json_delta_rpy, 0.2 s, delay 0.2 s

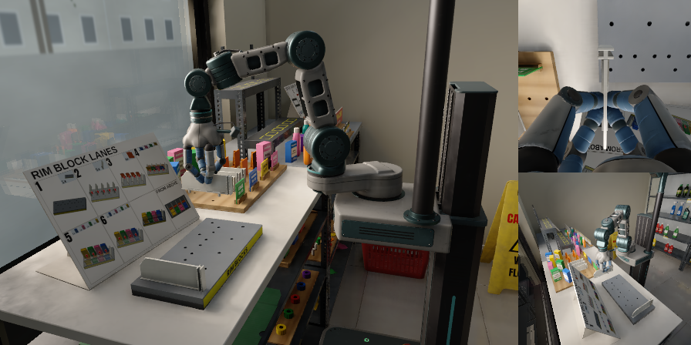R 513 233 1032, 0 -1 -100, 72 69 -1, 4, tips 0 -10 157, 12 0 157, 0 12 156, -11 0 156. Base. Camera 5 1202 1395, 32 -89 -31, -94 -33 -4

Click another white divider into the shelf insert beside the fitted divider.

{"arm": {"position": {"x": -12.5, "y": 45.1, "z": -1.8}, "grip": 0.00}}
